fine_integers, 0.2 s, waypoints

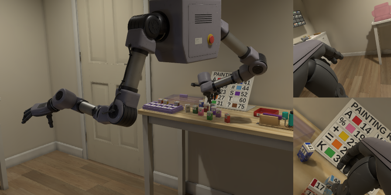R 226 -566 77, 6 -30 -95, 19 -93 30, 29, tips 15 25 124, 22 69 125, 5 69 126, -11 40 66, -27 38 59. L 532 435 123, 49 -8 -87, -72 -60 -34, 96, tips 15 12 123, 26 -105 124, 5 -106 125, -16 -106 122, -40 -102 103. Base. Camera -896 1216 572, 67 -71 -22, -73 -68 -3
22632,-56648,7702,28230,2811,443,2933,1481,2456,12423,2244,6898,12545,500,6880,12550,-1135,4049,6563,-2709,3778,5904,53221,43508,12264,-25838,13144,-7271,9600,1501,1198,12309,2592,-10542,12444,500,-10619,12530,-1612,-10639,12166,-3972,-10203,10318,0,0,0

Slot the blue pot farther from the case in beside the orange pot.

22699,-57253,6402,28231,2806,433,2973,1489,2418,12421,2287,6900,12545,500,6887,12547,-1155,4063,6558,-2716,3788,5885,53251,43501,12288,-25840,13141,-7274,9600,1500,1195,12310,2592,-10540,12445,500,-10616,12531,-1612,-10639,12166,-3972,-10202,10319,-18,-2,0
